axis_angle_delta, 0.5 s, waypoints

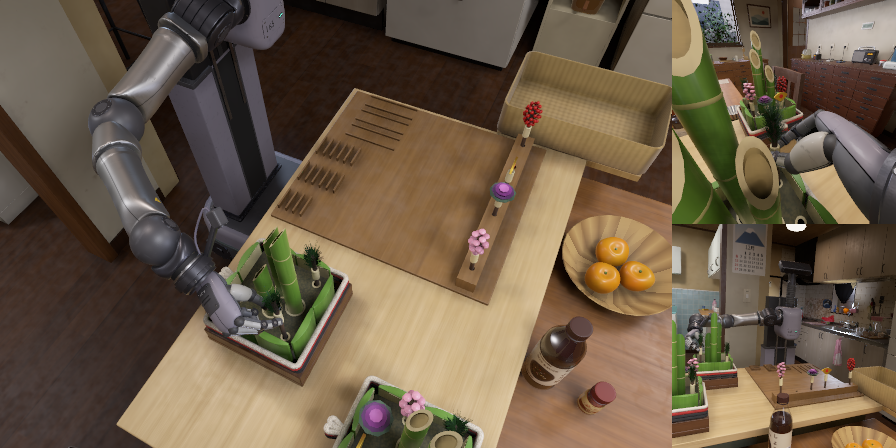R 487 -606 161, 63 44 -63, 60 -80 5, 1, tips 13 29 105, 13 48 106, 6 38 53, -8 36 47. Base. Camera 733 -823 851, -29 48 -83, 89 46 -4

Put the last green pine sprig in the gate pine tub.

position: 0.0 0.0 -1.4; rotation: 0.95 -0.11 -0.30 0.1; gripper: 0.0; thumb: 0.1 0.9 -0.2; index: 0.1 -0.9 -0.3; middle: 0.0 0.0 0.0; ring: 0.0 0.0 0.0
base: 0.0 0.0 0.0
